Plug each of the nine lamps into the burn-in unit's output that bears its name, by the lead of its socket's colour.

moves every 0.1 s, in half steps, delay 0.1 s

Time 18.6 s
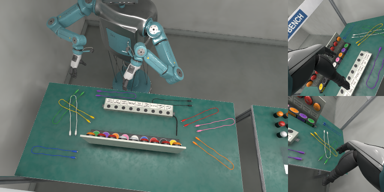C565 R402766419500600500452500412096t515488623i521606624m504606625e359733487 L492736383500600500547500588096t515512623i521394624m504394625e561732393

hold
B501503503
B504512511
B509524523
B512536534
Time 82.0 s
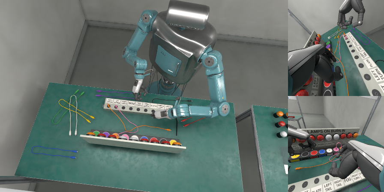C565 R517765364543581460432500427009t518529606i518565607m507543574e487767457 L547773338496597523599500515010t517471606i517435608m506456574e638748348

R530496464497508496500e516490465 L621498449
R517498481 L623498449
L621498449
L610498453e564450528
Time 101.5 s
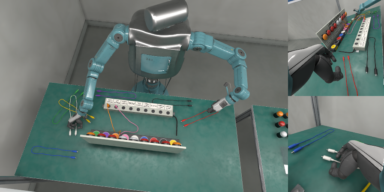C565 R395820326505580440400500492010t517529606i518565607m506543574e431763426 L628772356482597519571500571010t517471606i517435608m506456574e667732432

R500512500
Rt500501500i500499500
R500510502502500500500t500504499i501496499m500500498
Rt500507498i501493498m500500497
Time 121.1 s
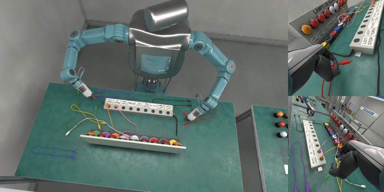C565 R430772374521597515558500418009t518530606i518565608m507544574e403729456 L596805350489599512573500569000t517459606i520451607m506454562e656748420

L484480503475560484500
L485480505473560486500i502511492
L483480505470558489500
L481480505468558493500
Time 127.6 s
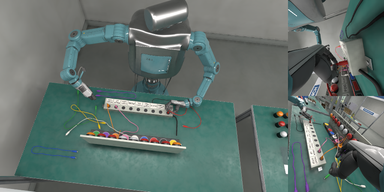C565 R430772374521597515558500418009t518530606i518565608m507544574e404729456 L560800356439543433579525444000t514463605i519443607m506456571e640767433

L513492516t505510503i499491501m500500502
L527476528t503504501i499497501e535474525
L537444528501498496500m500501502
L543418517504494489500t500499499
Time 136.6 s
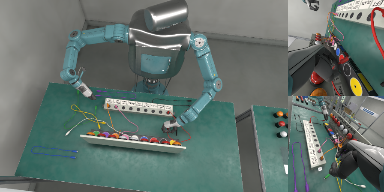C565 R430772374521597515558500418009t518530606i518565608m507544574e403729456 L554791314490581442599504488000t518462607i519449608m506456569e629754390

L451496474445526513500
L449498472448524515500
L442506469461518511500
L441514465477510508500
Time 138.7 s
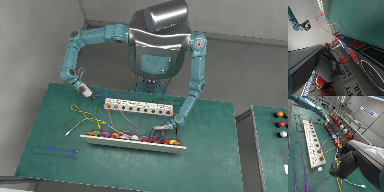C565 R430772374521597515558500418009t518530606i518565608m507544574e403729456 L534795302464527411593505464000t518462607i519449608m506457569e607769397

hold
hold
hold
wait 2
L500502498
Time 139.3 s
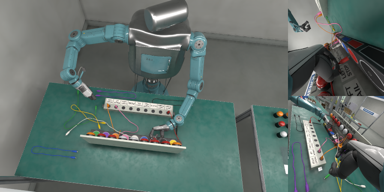C565 R430772374521597515558500418009t518530606i518565608m507544574e403729456 L534795302464525410593504464000t518462607i519449608m506457569e606769397

L498504498
L498508498
L500510500
L500512500
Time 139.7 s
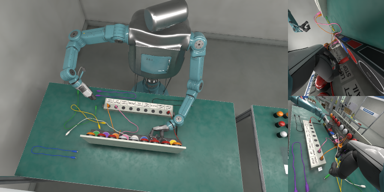C565 R430772374521597515558500418009t518530606i518565608m507544574e403729456 L533797302464525410593504464000t518462607i519449608m506457569e605769397

L500510502
L501512504
L503514508i501507496
L503518508t500493496
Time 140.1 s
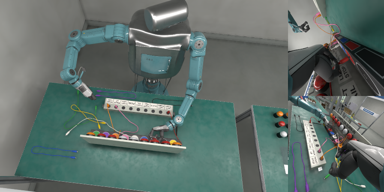C565 R430772374521597515558500418009t518530606i518565608m507544574e403729456 L533798303464525410593505464000t518462607i519449609m506457569e604770398

L503520506i502508495
L503524504t501492496
L505526503t501491495i502509494
L505528503
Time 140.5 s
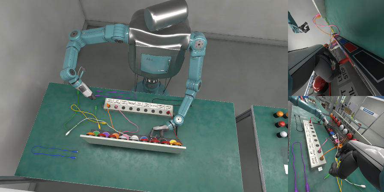C565 R430772374521597515558500418009t518530606i518565608m507544574e403729456 L534800303464524410593505464000t517462607i519448609m506457569e603770398

L503528506t501490494i502510493
L503528506i502511493
Lt502489494m500500499
hold
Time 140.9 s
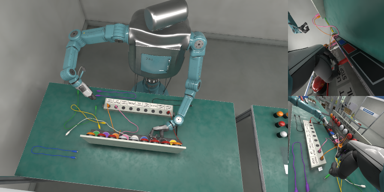C565 R430772374521597515558500418009t518530606i518565608m507544574e404729456 L534801303464524410593505464000t514462607i520448609m506457569e603770399

Lt505488493i502513491
hold
L502516502t505489494i502511492
L500506502500500500500t504497498i500502496m500500502
L500500500t504505500i499491499m500501504
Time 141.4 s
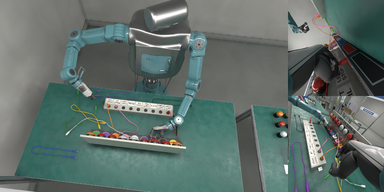C565 R430772374521597515558500418009t518530606i518565608m507544574e404729456 L534801303464524410593505464000t514462607i519448608m506457569e603771399

Lt504508499i499488499
L504498510t503509500i498487500m500500502
L508492523i499494500m500499502
L516474536500500498500t500502500e557502523
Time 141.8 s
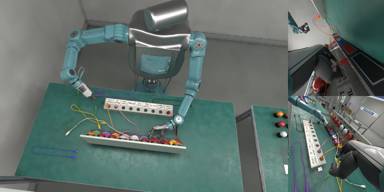C565 R430772374521597515558500418009t518530606i518565608m507544574e403729456 L534800305464524410593505464009t518471606i518435607m506457573e605771401

L520450545501500496500m500499502e586488514
L515428540507500495500e596464492
L506416525515502491500e578448468
L502412512519502491500e548452461
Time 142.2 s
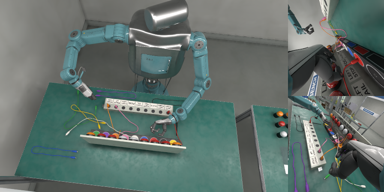C565 R430772374521597515558500418009t518530606i518565608m507544574e404729456 L537787313465530411593502464010t518471606i518435607m506456574e623765400

L501420504521500490500
L502430502521500490500
L502444500517500491500
L502462500513500494500
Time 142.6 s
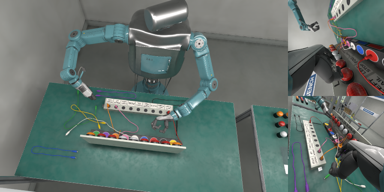C565 R430772374521597515558500418009t518530606i518565608m507544574e403729456 L538772314467544416593500463010t518471606i518435607m506456574e626758393

L500482500
hold
hold
R498500500 L502500502
R481502509500502502500 L520500509
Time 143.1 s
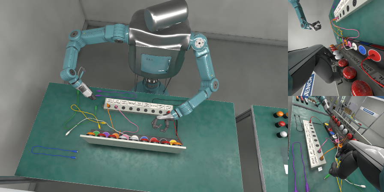C565 R430772374521597515558500418009t518530606i518565608m507544574e403729456 L538770314468547418593500464010t518471606i518435607m506456574e626757392

R461506521499506504500 L541500517502498500500
R433510538495514509500 L564502528510484496500
R411514552490524514500 L575500534519468495500
R397516560489530518500 L577500536527456493500e532510545
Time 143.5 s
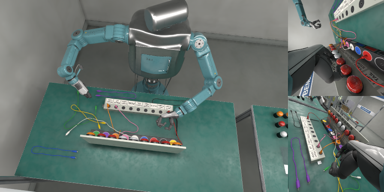C565 R417774381517598509549500413009t518530606i518565608m507544574e408736465 L550770319478553418597500474010t518471606i518435607m506456574e635757398

R391516561492534522500 L579500533532450495500e519514539
R389516562492536526500 L578500531534448498500
R392516559494534525500 L578500531536448500500
R402514555496530523500 L577500534539450503500
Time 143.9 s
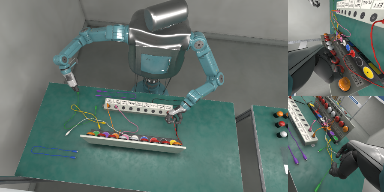C565 R394777393502600500527500404009t518530606i518565608m507544574e415742477 L568771327506572430600501510010t518471606i518435607m506456574e639758405

R415512547497524519500 L579500533540452507500
R435510535498518514500e509500519 L581502533540454511500
R455506524499512508500 L583500535541456515500
R476504512 L585500536542458519500
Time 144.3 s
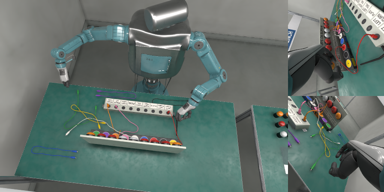C565 R379779401492600499513500401009t518530606i518565608m507544574e418743482 L585772335519589458591501542010t518471606i518435607m506456574e645755409

R492502503500502502500 L588500538540462522500
R500500500 L592502539541466525500e543474549
L596504540541472527500e542474558
L603502543540478530500e539474560
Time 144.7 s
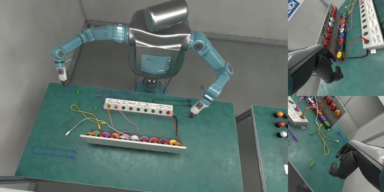C565 R378780401492600499512500401009t518530606i518565608m507544574e418743482 L604772345508599490577500563010t518471606i518435607m506456574e654750420

L603500543536482530500
L596500540531488529500
L583500537526492524500
L566500529519496517500
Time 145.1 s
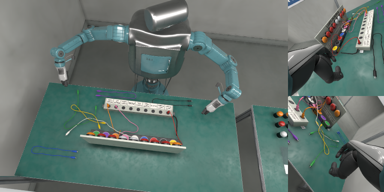C565 R378780402492600499512500401009t518530606i518565608m507544574e418743482 L623772354486598513571501571010t518471606i518435607m506456574e659746430

L546502521512500510500
L524502510507502505500
hold
L500500500
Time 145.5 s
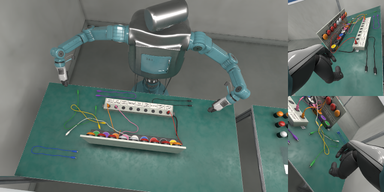C565 R378780401492600499512500401009t518530606i518565608m507544574e418743482 L629772357481597518571500571010t518471606i518435607m506456574e660745431

hold
hold
B499498503
L500500500 B497492512
B494483525
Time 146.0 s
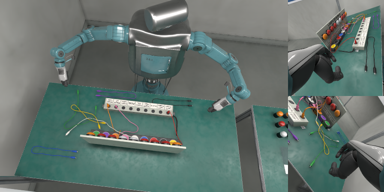C565 R378779401491600499513500401009t518530606i518565608m507544574e416743481 L629772358481597518570500571010t518471606i518435607m506456574e659745434

B491474539
B489465550
B487459560
B486454567
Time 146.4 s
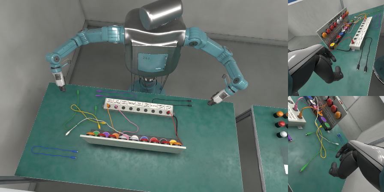C565 R375779386492600498525500403009t518530606i518565608m507544574e400743468 L629772376479597516561500580010t518471606i518435607m506456574e647745457

B486451572
B485449574
B485449574
B486451571
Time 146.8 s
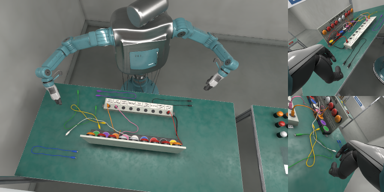C565 R373780359492600496546500411009t518530606i518565608m507544574e379743445 L623772405476597511542500591010t518471606i518435607m506456574e623745489

B487455566
B488461558
B490467548
B492475537
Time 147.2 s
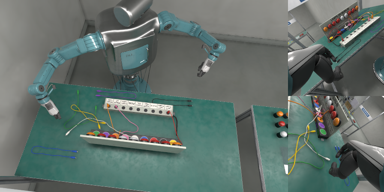C565 R376780336493600495562500422009t518530606i518565608m507544574e367743423 L613772429475597506523500597010t518471606i518435607m506456574e598745511

B495484525
B497493511
hold
hold
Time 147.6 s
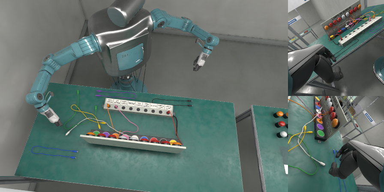C565 R378780329494600495567500426009t518530606i518565608m507544574e364743417 L608772436475597504517500599010t518471606i518435607m506456574e591745515

hold
hold
hold
hold
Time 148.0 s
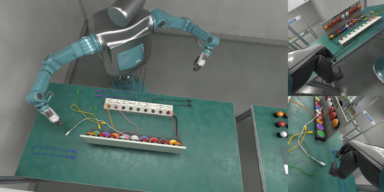C565 R378780329494600494567500426009t518530606i518565608m507544574e364743418 L609772436474597505517500598010t518471606i518435607m506456574e592745515

R502518512
R504538526
R508564545
R509584555
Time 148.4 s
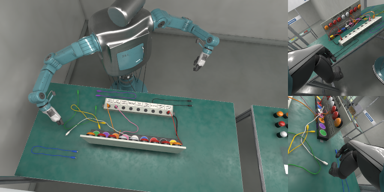C565 R379787334494600494567500426009t518530606i518565608m507544574e366747423 L609772436474597505517500598010t518471606i518435607m506456574e592745515

R508592549500498500500
R506588535
R503568520
R501544508
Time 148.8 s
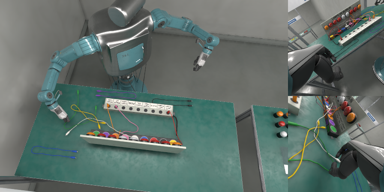C565 R380804342494600494567500426009t518530606i518565608m507544574e371753431 L609772436474597505517500598010t518471606i518435607m506456574e592745515

R500524502
R500512500
R500506500
hold
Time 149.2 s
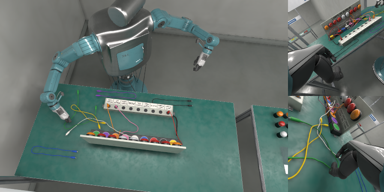C565 R380808342494600494568500426009t518530606i518565608m507544574e372754431 L609772436474597505517500598010t518471606i518435607m506456574e592745515

hold
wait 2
R496528501
R492554501
R492552501
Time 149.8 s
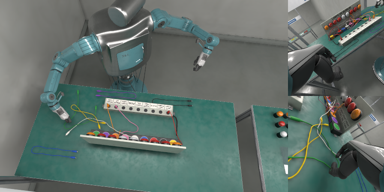C565 R380812343494600494567500426009t518530606i518565608m507544574e373756431 L609772436474597505517500598010t518471606i518435607m506456574e592745515

R498536500
R500524500
R500520500
R500516500
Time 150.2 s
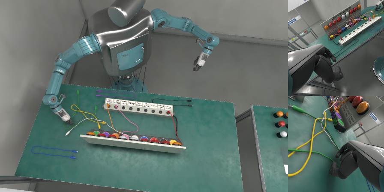C565 R379819343494600494568500426009t518530606i518565608m507544574e375758430 L609772436474597505517500598010t518471606i518435607m506456574e592745515

R500514500
hold
hold
R500508502i499500501
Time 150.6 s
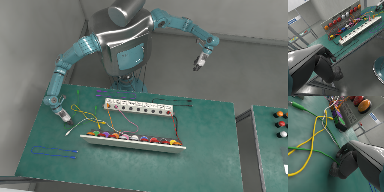C565 R379821342494600494568500426009t517530606i518564607m507544574e375758429 L609772437474597505517500598010t518471606i518435607m506456574e592745515

hold
hold
Rt500505500i500496501
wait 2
Ri500496501
Rt500501500i500496501
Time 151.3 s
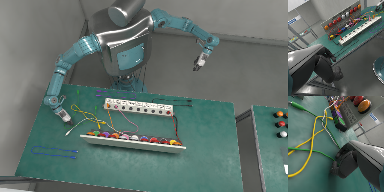C565 R379821342494600494568499426002t517535606i518560607m507544574e375758429 L609772437474597505517500598010t518471606i518435607m506456574e592745515

Rt500502500i500496501
Rt500502500i500496500
R497508505t500503500i500496500
Ri500496501
Rt500503500i500496501
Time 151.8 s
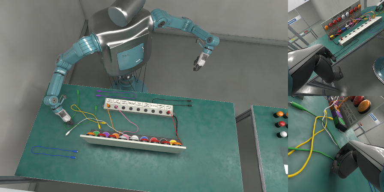C565 R379821342494600494567499426000t517537606i519556607m507544574e375758429 L609772437474597505517500598010t518471606i518435607m506456574e592745515

Ri500496501
Rt500503500i500496500
Rt500504500i500496500
Rt500504500
Rt500500499i500499500
Rt501503498i501497499m500500499
Rt501505496i501495497m500500497
Rt501507496i501494497
R499502494m500500497
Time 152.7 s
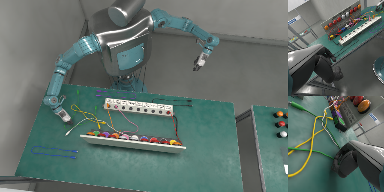C565 R379820342494600494567499426000t518540606i519553607m507544572e375758429 L609772436474597505517500598010t518471606i518435607m506456574e592745515

R498488476t501506497m500500497
R495472446m500500497
R490458417m500500497
R480450396m500500497
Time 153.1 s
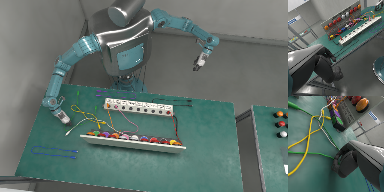C565 R378817335494600494568500426000t517539607i519553608m507544569e373757420 L609772436474597505517500598010t518471606i518435607m506456574e592745515

R469450388m500500497
R453450388m500500497
R438448397m500500497
R419440418496502501500
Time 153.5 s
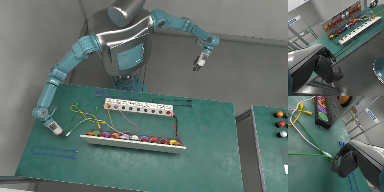C565 R371807312494600495568500426000t517539607i519553608m507544565e374748394 L609772436474597505517500598010t518471606i518435607m506456574e592745515

R403434445494506503500m500501498
R396428475493508505500
R394422500489510508500
R409420512485510509500
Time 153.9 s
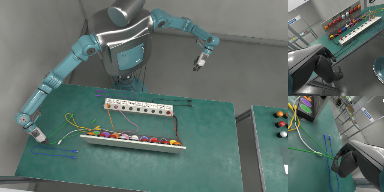C565 R351792302492599491565498424000t517539607i519553608m507545563e374733382 L609772436474597505517500598010t518471606i518435607m506456574e592745515

R432420516484508511500e466486538
R450418515482506513500e468502550
R462406515476508516500e470518564
R472386515471510519500
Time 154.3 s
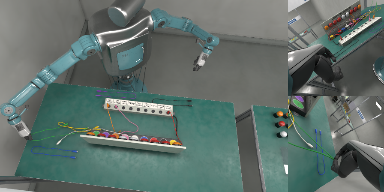C565 R337775305483596479561493421000t517539607i519553608m507545563e367733392 L609772436474597505517500598010t518471606i518435607m506456574e592745515

R485370517465510522500
R498364513465510522500
R513368506467510518500
R524370500471508511500
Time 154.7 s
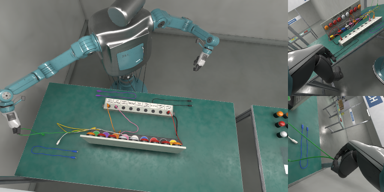C565 R334747307467585459557483420000t517539607i519553608m507545563e365737402 L609772437474597505517500598010t518471606i518435607m506456574e592745515

R530382497479504506500
R534396494486504500500
R529420493
R523440494498500498500
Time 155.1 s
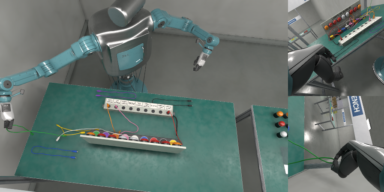C565 R340724306463577449555474420000t517539607i519553608m507545563e364734400 L609772436474597505517500598010t518471606i518435607m506456574e592745515

R513464496
R506486499
hold
hold
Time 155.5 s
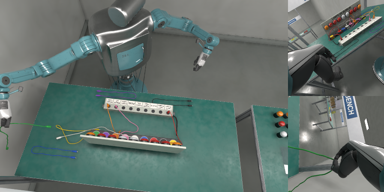C565 R343717305463577448555473421000t517539607i519553608m507545563e363731398 L609772436474597505517500598010t518471606i518435607m506456574e592745515

hold
hold
hold
hold
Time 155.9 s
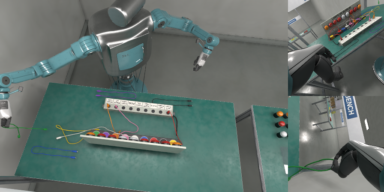C565 R343718305463577448555473421000t517539607i519553608m507545563e364731398 L609772436474597505517500598010t518471606i518435607m506456574e592745515

hold
hold
hold
hold
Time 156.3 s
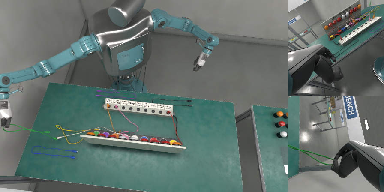C565 R343718305463577448555473421000t517539607i519553608m507545563e364731398 L609772436474597505517500598010t518471606i518435607m506456574e592745515

hold
hold
hold
hold
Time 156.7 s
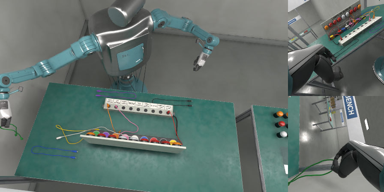C565 R343718305463577448555473421000t517539607i519553608m507545563e364731398 L609772436474597505517500598010t518471606i518435607m506456574e592745515

hold
hold
hold
hold
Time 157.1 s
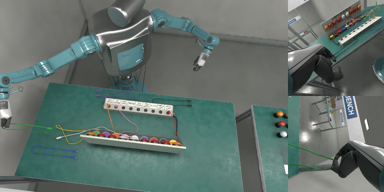C565 R343718305463577448555473421000t517539607i519553608m507545563e364731398 L609772436474597505517500598010t518471606i518435607m506456574e592745515

hold
hold
hold
hold
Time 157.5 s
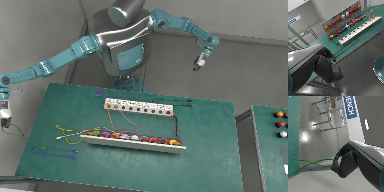C565 R343718305463577448555473421000t517539607i519553608m507545563e364731398 L609772436474597505517500598010t518471606i518435607m506456574e592745515

hold
hold
hold
hold
